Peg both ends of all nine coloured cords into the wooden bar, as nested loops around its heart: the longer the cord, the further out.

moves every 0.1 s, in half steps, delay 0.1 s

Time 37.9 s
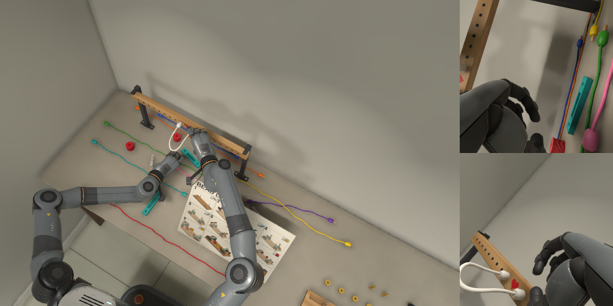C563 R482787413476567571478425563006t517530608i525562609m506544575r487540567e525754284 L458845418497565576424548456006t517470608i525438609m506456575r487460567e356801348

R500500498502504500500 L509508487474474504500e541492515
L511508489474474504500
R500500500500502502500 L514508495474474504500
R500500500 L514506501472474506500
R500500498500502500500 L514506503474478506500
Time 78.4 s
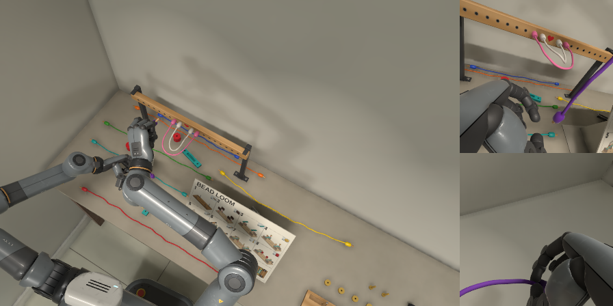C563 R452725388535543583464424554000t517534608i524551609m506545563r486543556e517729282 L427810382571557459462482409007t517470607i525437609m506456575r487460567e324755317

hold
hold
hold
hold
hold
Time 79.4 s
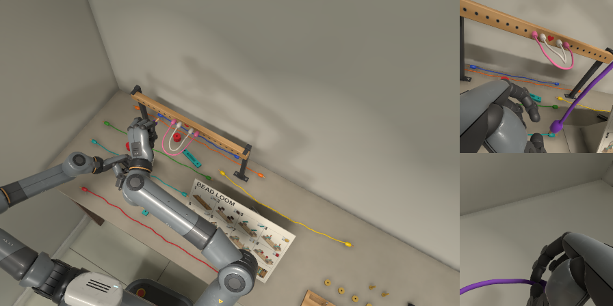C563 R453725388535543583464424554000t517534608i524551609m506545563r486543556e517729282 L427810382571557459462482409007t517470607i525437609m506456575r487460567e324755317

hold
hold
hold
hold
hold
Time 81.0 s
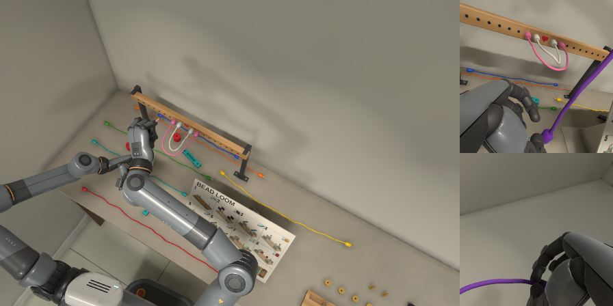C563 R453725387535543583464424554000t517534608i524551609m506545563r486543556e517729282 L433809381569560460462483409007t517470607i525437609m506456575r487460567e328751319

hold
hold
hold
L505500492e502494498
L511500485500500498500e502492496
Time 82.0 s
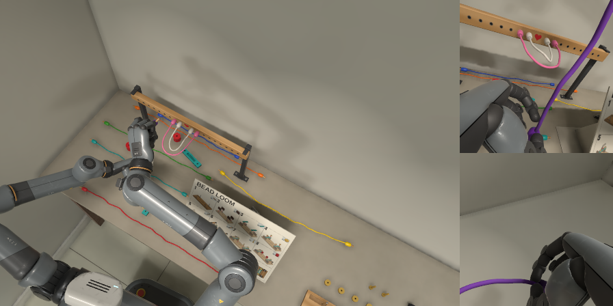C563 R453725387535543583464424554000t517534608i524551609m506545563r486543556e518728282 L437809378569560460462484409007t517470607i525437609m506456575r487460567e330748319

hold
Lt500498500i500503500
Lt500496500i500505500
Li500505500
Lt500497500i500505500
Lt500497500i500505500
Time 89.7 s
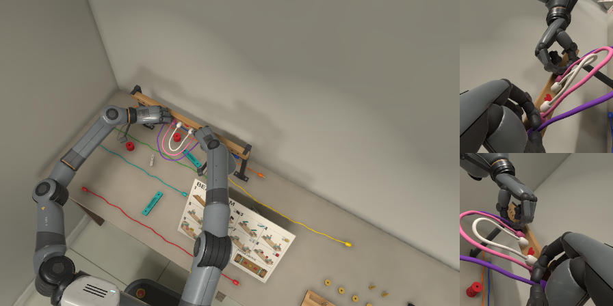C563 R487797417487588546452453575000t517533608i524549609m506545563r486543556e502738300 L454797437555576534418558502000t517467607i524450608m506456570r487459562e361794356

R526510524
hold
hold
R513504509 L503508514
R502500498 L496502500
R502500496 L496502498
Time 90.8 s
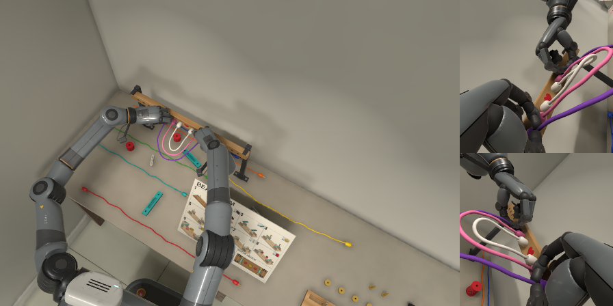C563 R488797417487588546453453575000t518535608i524550609m506545563r486543556e503735297 L453797436555577534418558501000t517465608i524449609m506456570r487459562e357793355

Rt500502498i500504498m500500506r500499505 Lt501502499i501494500m500500503r500501503
R500498498t500496500i501511500m500499510r500497507 Lt501505499i501489500m500500504r500501504
Rt500494500i501511500r500499506 Lt501506500i501490500
Rt500494500i501509501m500500505r500499505
R502500498t500497500i500503500r500500504 L502498498
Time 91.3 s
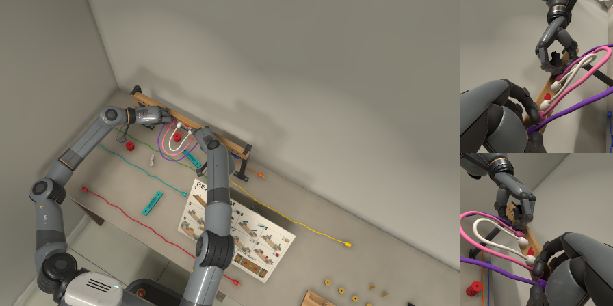C563 R487797417487588546453453575004t517531608i525561609m506543573r487541564e502735297 L453797436554577534418557501005t518469607i525438608m506456574r487460566e357793355

Rm500500501 L502500500
Rt500501500
R500498500
R500496498 L498496498
R500492496 L496492498
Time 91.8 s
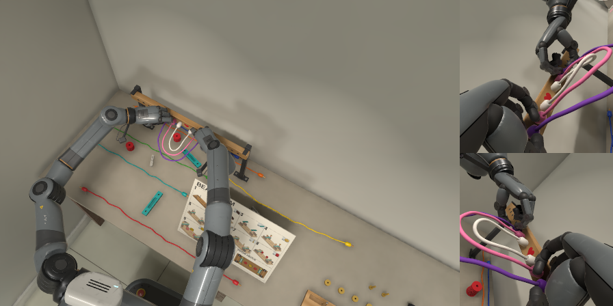C563 R487797417487588547453453575006t517530608i525563609m506544575r487541567e503735297 L453797436554577534418557501007t518470607i525437608m506456575r487460567e357793355

R501488492500500502500 L490488501
R494484480502500504500 L480492502502498500500
R483482467504498506500 L468500504504494500500
R468484452505496510500 L456516507506490498500
R453492441505496514500 L451532510508488497500
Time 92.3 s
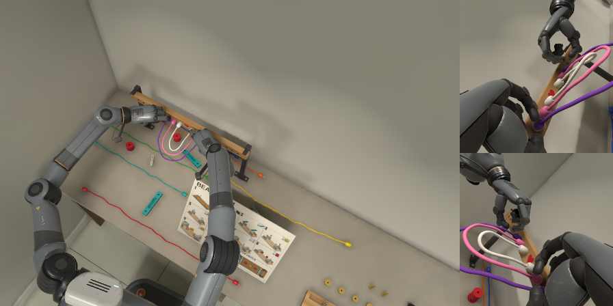C563 R485793411484586548454450574006t517530608i525563609m506544575r487541567e505731293 L447796437554576537418558500007t518470607i525437608m506456575r487460567e354793354

R441502432507496515500 L451552514510484497500
R432510427505496516500 L457566517512482497500
R430514425501496516500 L466572523512478499500
R430514425499496514500 L476572524512476499500
R432516425497498510500 L486570525512474499500
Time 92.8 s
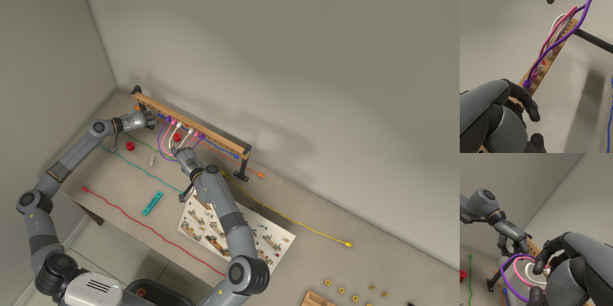C563 R467795392471581551460441570006t517530608i525563609m506544575r487541567e524733281 L435812443547570553420560492007t518470607i525437608m506456575r487460567e345802347

R432516423494498506500 L494570525512474501500
R434512421490500505500 L496564524512474501500
R436508423488502505500 L498558522510472501500
R440506430488502503500 L498548520510474501500
R451504442490500501500 L499536516508480501500
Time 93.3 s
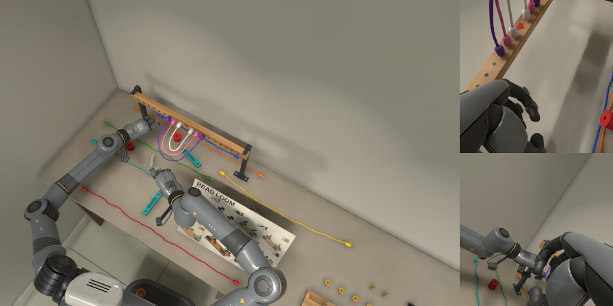C563 R449798371467583546463444575006t517530608i525563609m506544575r487541567e539748277 L433829450531564570424561478007t518470607i525437608m506456575r487460567e346815343

R467502458492500499500 L501524510504486502500
R480500473494502498500 L500514506502490502500
hold
R498500496
hold
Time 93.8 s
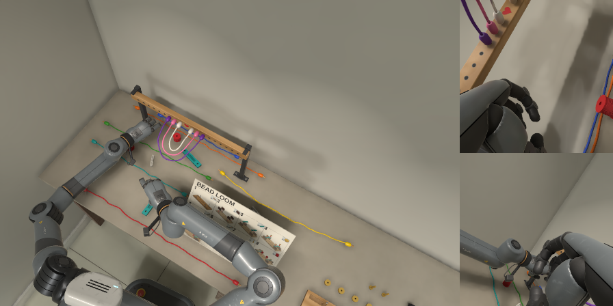C563 R443798363468585542464449578006t517531608i525563609m506544575r487541567e539747277 L433834453523562575426561473007t518470607i525437608m506456575r487460567e349819342

hold
B501500499
B510500497
B523500492
B532500490
B530500492
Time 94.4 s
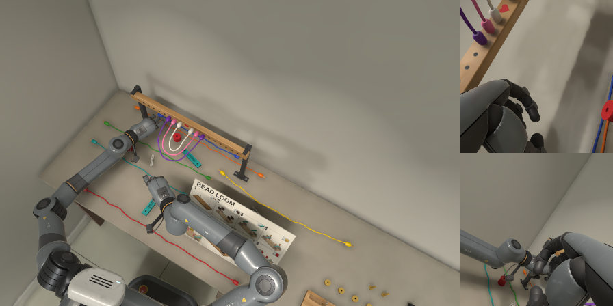C563 R447798367469585543465448578006t517530608i525563609m506544575r487541567e541747280 L439833457525562575425561474007t518470607i525437608m506456575r487460567e352819347

B518500497
L496494494502500500500
hold
L493488487
hold
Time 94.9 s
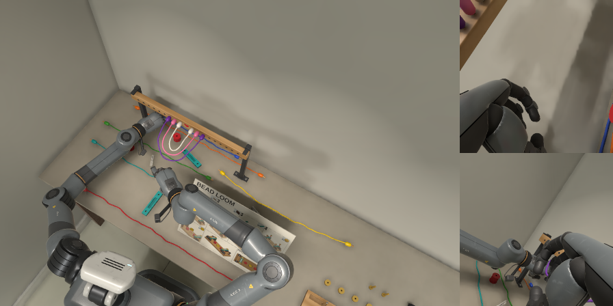C563 R451798373469585543466449579006t517531608i525563609m506544575r487541567e545747286 L443833464525562575425561475007t518470607i525437608m506456575r487460567e357819356

hold
hold
hold
hold
hold
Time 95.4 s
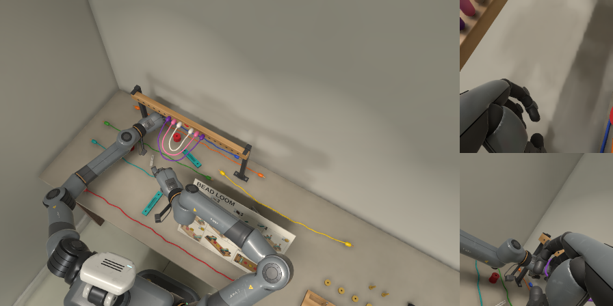C563 R452799374469585542466449579006t517531608i525563609m506544575r487541567e545747285 L444834464525562574425561475007t518470607i525437608m506456575r487460567e358820356

R499502508498500502500 L500508506500496502500
R493506515496500502500 L501514510498492506500
R487508517492502503500 L497520516497486510500
R485508519490502505500 L494528525495480512500
R485508519490502507500 L491536533493476517500e517434535
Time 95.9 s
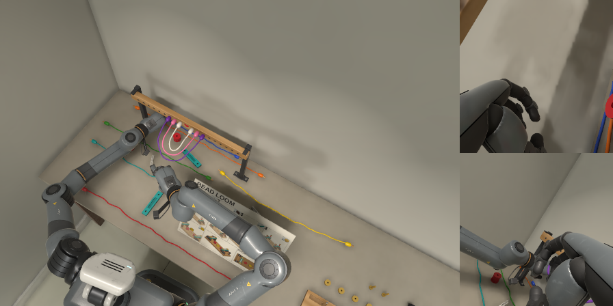C563 R450800376468586539468451581006t517531608i525563609m506544575r487541567e543747288 L444837467516564575424556468007t518470607i525437608m506456575r487460567e358815358

R489508517491504509500 L487540539492472521500e531434538
R495506508493504509500 L487540539490472525500e545438539
R498504502495504508500 L485538539488472525500e557452536
R498502498496504506500 L487532539488476523500e560470525
R498502498498504504500 L489528537487480519500e560482517
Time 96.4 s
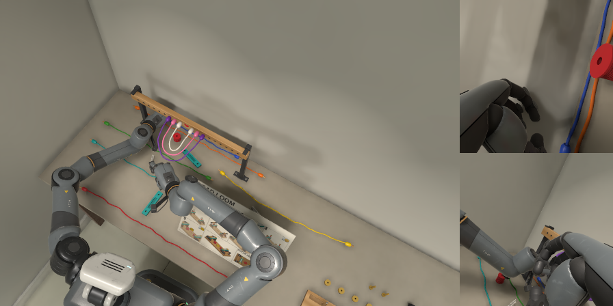C563 R448802379463586534474455586006t517531608i525563609m506544575r487541567e541748292 L439849477484571569425537445007t518470607i525437608m506456575r487460567e367799368

R498502498 L494520529491486513500e551492514
R500502498498500502500 L500514520495492508500
L501506508
hold
L500500498500498500500
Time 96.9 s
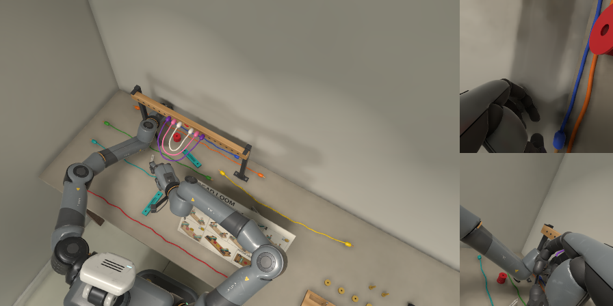C563 R448802379461586533476456587006t517531608i525563609m506544575r487541567e542749292 L437853483472573563428527436007t518470607i525437608m506456575r487460567e379797371

hold
hold
L502510504
L502520504
L502530506500502500500
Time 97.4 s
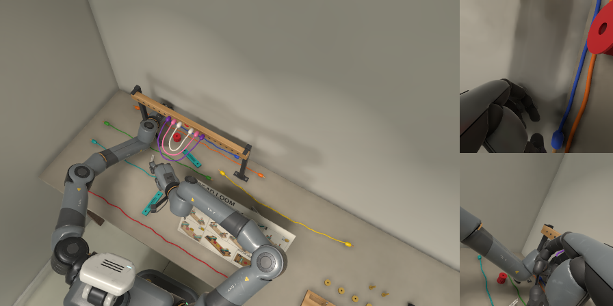C563 R447802379462586533476456586006t517531608i525563609m506544575r487541567e542749292 L437854483471573562429527435007t518470607i525437608m506456575r487460567e380798371

L502536506
L500534504
L500526502
L500516500
L500512500i500500501
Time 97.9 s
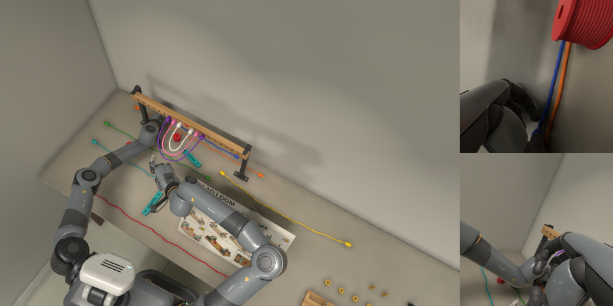C563 R447802379462586533476456586006t517531608i525563609m506544575r487541567e542749292 L437862485472573563428527436007t517470607i525437608m506456575r487460567e384805370

Lt500500501
hold
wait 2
L500506502t501496501i499506500
L500504502
Li499506500
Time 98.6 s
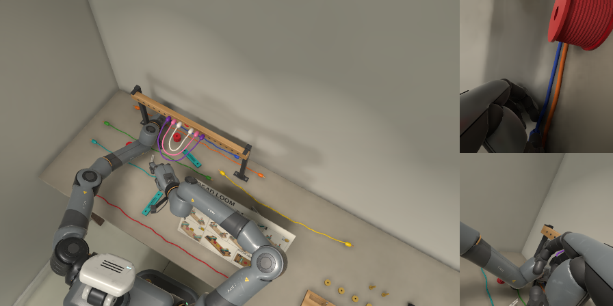C563 R447802379462586533476456586006t517531608i525563609m506544575r487541567e542749292 L438862484471573562428527436005t516469607i525439609m506456575r487460567e385805370

Lt501502500i499506499
Li499506499
Li499506499
Li499505499
Li499505499
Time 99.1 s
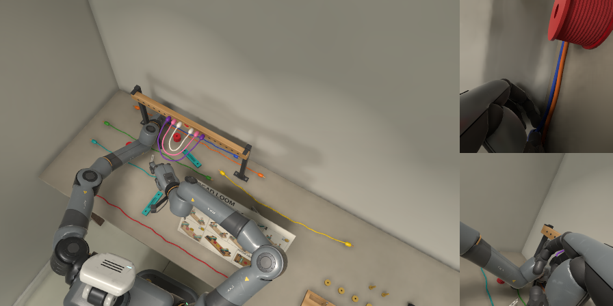C563 R447802379461586533476456586006t517531608i525563609m506544575r487541567e542749292 L438862485472573562428527436000t516468607i524448609m506456575r487460567e385805370

Lt501498500i500501499
L500502500t502495500i500503498m500500499r500500499
L500494498i500503498m500500498r500500498
L500484498m500500497r500500497
L500472498t501496499i500504498
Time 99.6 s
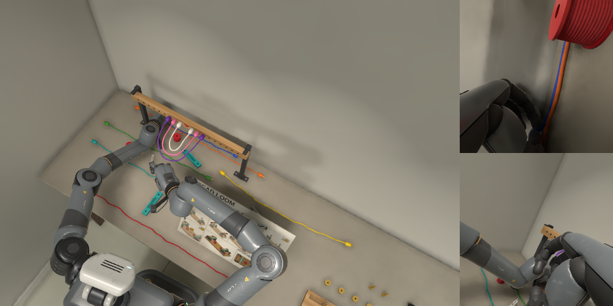C563 R447802379462586533476456586006t517531608i525563609m506544575r487541567e542749292 L437862485472573562428527436000t516466607i524450609m506456574r487460566e384805370

L498462496m500500498r500499498
L496462494
L496468496t501496499e484470505
L498482498i500505497
hold
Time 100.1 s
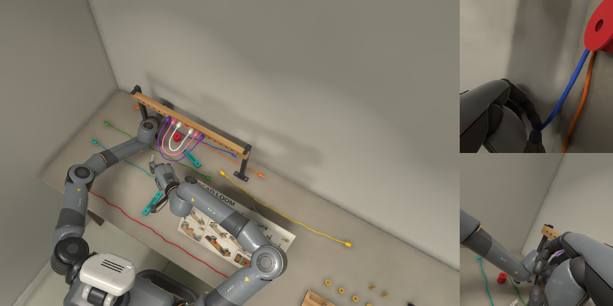C563 R447802379461586533476456586006t517531608i525563609m506544575r487541567e542749292 L437853483472573563428527436000t517465607i524450609m506456571r487459563e379798371

hold
Lt501495498
L502500498
R498500498500502500500 L512500495500502498500
R498500500498502502500 L525500490502502496500
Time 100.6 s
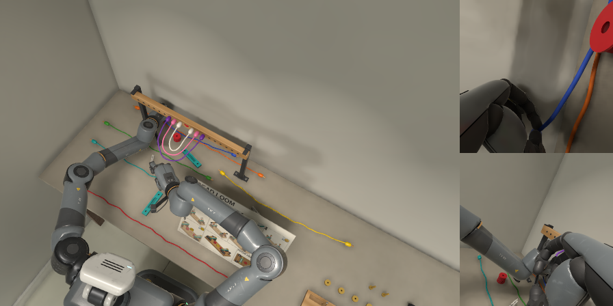C563 R447802379462586533476456586006t517531608i525563609m506544575r487541567e542749292 L437853483472573563428527436000t517465608i524450609m506456571r487459563e379797371

R500500500496502502500 L545500480502504494500
R500502500494504504500 L562500471501508490500
R500502500494506504500 L579498460501512486500
R498502500492506507500 L586498451501516486500e508512497
R498502498491508509500 L582498442501520486500e500508498
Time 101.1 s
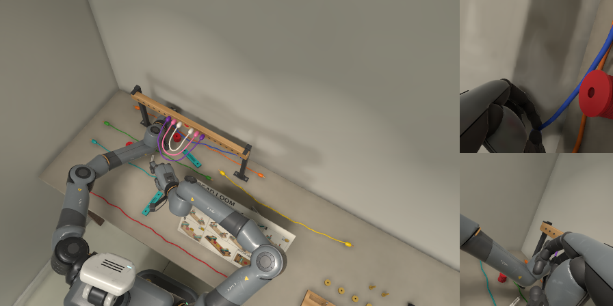C563 R447802379460586531480459589006t517531608i525563609m506544575r487541567e541750293 L451853477482574565427534441000t517465608i524450609m506456571r487459563e381800371

R498504498489508509500 L575496432499522486500
R498506500487508509500 L556492421495526488500
R498506500487510509500 L536488417493530490500
R496506498487512511500 L507482413493532492500
R494508498487512511500 L481476413492534495500
